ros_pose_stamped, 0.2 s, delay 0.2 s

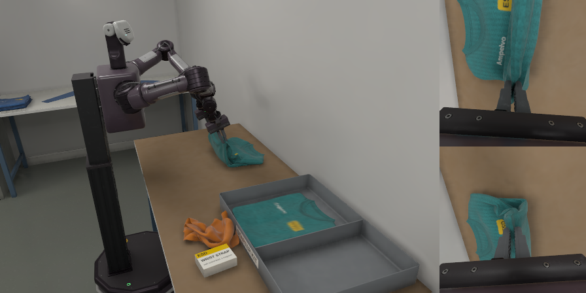R 507 -112 950, 31 1 -95, -95 0 -31, 7. L 507 104 952, 31 0 -95, -95 -1 -31, 5. Base. Camera 12 -1690 1645, 26 88 -40, 95 -31 -5
right_pose: {position: {x: 0.5071, y: -0.1121, z: 0.9501}, orientation: {x: -0.700, y: 0.696, z: -0.110, w: 0.114}}
right_gripper: {position: 0.0068}
left_pose: {position: {x: 0.5069, y: 0.1042, z: 0.9522}, orientation: {x: -0.701, y: 0.696, z: -0.112, w: 0.111}}
left_gripper: {position: 0.0049}
base: {forward: 0.0000, left: 0.0000, turn_left: 0.000}

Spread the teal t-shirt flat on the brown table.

right_pose: {position: {x: 0.4781, y: -0.1121, z: 0.9206}, orientation: {x: -0.701, y: 0.698, z: -0.104, w: 0.106}}
right_gripper: {position: 0.0060}
left_pose: {position: {x: 0.4767, y: 0.1043, z: 0.9226}, orientation: {x: -0.702, y: 0.696, z: -0.105, w: 0.105}}
left_gripper: {position: 0.0000}
